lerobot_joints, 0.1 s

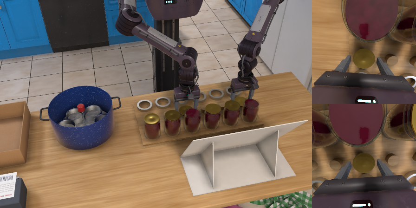R joints 84 11 -115 75 -63 1 -25, 500 -45 41, 0 0 -100, 0 -100 0, 79. L joints 92 36 -127 87 -54 3 -38, 499 228 42, 0 0 -100, 0 -100 0, 79. Torso joints 854. Base. Camera 1648 -399 1115, -74 14 -66, 20 98 -3
{"right_j1.pos": 83.8, "right_j2.pos": 11.4, "right_j3.pos": -114.7, "right_j4.pos": 74.6, "right_j5.pos": -63.3, "right_j6.pos": 0.6, "right_j7.pos": -25.5, "right_grip.pos": 72, "left_j1.pos": 92.1, "left_j2.pos": 36.0, "left_j3.pos": -126.7, "left_j4.pos": 87.0, "left_j5.pos": -54.5, "left_j6.pos": 3.3, "left_j7.pos": -38.2, "left_grip.pos": 72, "t1.pos": 853.5, "forward.pos": 0.0, "left.pos": 0.0, "turn_left.pos": 0.0}

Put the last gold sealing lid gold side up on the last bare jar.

{"right_j1.pos": 83.8, "right_j2.pos": 11.5, "right_j3.pos": -114.6, "right_j4.pos": 74.6, "right_j5.pos": -63.5, "right_j6.pos": 0.6, "right_j7.pos": -25.1, "right_grip.pos": 58, "left_j1.pos": 92.1, "left_j2.pos": 35.9, "left_j3.pos": -126.7, "left_j4.pos": 86.8, "left_j5.pos": -54.5, "left_j6.pos": 3.5, "left_j7.pos": -38.3, "left_grip.pos": 58, "t1.pos": 853.5, "forward.pos": 0.0, "left.pos": 0.0, "turn_left.pos": 0.0}
